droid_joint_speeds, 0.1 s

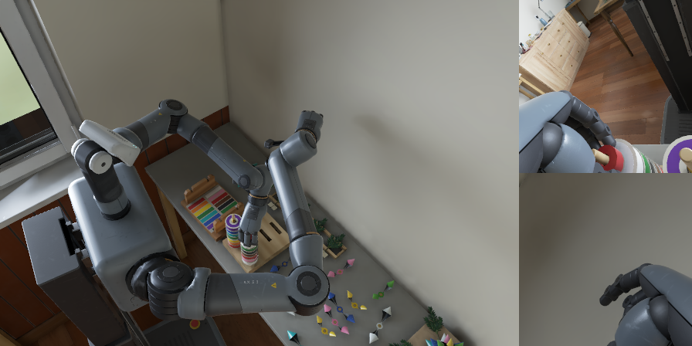R joints 77 49 -62 109 50 -45 46, 629 78 518, 33 29 -90, 65 62 44, 48, tips 17 2 124, 27 90 125, 6 44 75, -13 40 66. L joints 57 49 -72 113 104 -68 -72, 393 23 196, 1 -1 -100, 72 69 0, 24, tips 17 -25 123, 25 -65 124, 6 -67 124, -14 -61 121. Torso joints 794. Camera 68 -662 1479, 29 55 -78, 88 -48 -1

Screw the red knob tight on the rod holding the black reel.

[0.00, 0.00, 0.00, 0.00, 0.00, 0.00, 0.00, 0.50, 0.000, 0.000, 0.000, 0.000, 0.000, 0.000, 0.000, 0.000, 0.000, 0.000, 0.000, 0.000, 0.30, -0.60, -0.13, -0.54, 0.11, -1.06, -1.39, 0.91, 0.000, 0.000, 0.000, 0.000, 0.000, 0.000, 0.000, 0.000, 0.000, 0.000, 0.000, 0.000, 0.000]
